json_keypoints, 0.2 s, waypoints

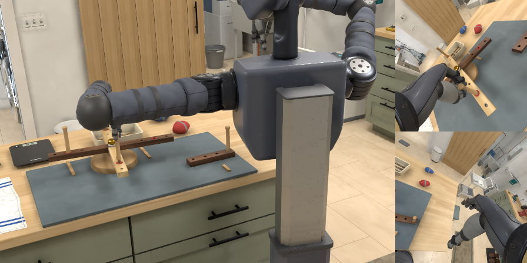R 466 -45 1353, 0 0 -100, 100 0 0, 96, tips 15 -12 123, 21 106 124, 4 106 125, -13 107 122, -28 104 102. L 364 499 1098, 0 -2 -100, -99 10 0, 6, tips 14 -35 124, 24 -56 125, 7 -57 125, -10 -43 56, -22 -42 51. Base. Camera -1292 456 1771, 91 -13 -38, -16 -99 -5
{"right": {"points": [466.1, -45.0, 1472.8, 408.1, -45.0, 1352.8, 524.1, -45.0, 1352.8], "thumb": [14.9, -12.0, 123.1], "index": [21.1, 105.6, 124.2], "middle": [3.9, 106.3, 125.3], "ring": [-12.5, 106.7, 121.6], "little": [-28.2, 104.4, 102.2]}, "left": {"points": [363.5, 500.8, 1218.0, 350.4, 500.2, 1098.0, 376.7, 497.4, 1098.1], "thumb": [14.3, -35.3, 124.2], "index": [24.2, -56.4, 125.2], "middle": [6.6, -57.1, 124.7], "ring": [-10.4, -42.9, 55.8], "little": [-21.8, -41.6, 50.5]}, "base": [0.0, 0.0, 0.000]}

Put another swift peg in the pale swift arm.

{"right": {"points": [466.2, -45.5, 1473.1, 408.2, -45.5, 1353.1, 524.2, -45.5, 1353.1]}, "left": {"points": [363.4, 500.7, 1218.1, 353.5, 499.8, 1098.1, 373.4, 497.7, 1098.1], "thumb": [17.2, -47.9, 120.4], "index": [22.2, -48.6, 122.7], "middle": [6.3, -53.3, 122.9], "ring": [-10.6, -43.2, 55.6], "little": [-21.0, -40.8, 51.1]}, "base": [0.0, 0.0, -0.001]}
